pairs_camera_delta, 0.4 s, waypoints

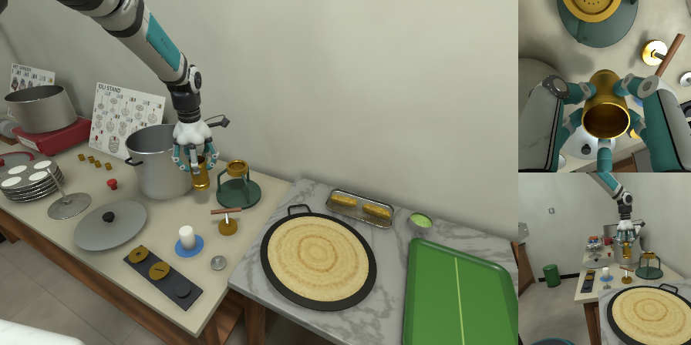R -184 -23 773, 0 81 59, -45 53 -72, 45, tips 0 -30 147, 30 -12 147, 17 26 147, -18 24 147, -28 -9 146. Base. Camera 1383, 0 -81 -59

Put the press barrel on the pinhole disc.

position x=+66 y=-71 z=+3 rotation rx=-0.2 ry=-0.1 rz=+0.0 grip=-15 thumb thumb_x=+0 thumb_y=+14 thumb_z=-6 index index_x=-19 index_y=+11 index_z=-9 middle middle_x=-9 middle_y=-20 middle_z=-9 ring ring_x=+12 ring_y=-15 ring_z=-9 little little_x=+16 little_y=+5 little_z=-7
